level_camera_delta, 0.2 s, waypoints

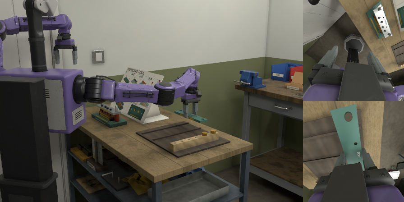R 202 536 1720, 0 100 0, 85 1 53, 50. L -471 261 1835, 0 100 0, 97 0 -23, 94. Base. Camera 621, 0 26 97, 100 1 0

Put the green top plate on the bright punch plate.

R444435501501500500490 L498500499500500500500 B500500500
